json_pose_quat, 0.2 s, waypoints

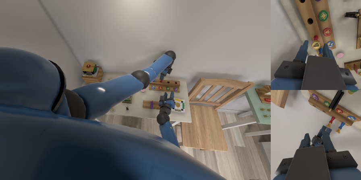R 505 -54 933, 96 3 -29, -22 74 -64, 39. L 664 33 894, 0 -3 -100, -98 19 0, 46. Base. Camera 89 26 1644, 43 19 -88, 41 -91 0
{"right": {"position": [0.505, -0.054, 0.933], "rotation": [0.558, -0.299, 0.746, -0.206], "gripper": 0.039}, "left": {"position": [0.664, 0.033, 0.894], "rotation": [0.011, 0.637, -0.771, 0.012], "gripper": 0.046}, "base": [0.000, 0.000, 0.000]}

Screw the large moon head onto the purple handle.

{"right": {"position": [0.504, -0.051, 0.928], "rotation": [0.549, -0.208, 0.792, -0.164]}, "left": {"position": [0.660, 0.039, 0.913], "rotation": [-0.014, 0.670, -0.742, 0.019]}}
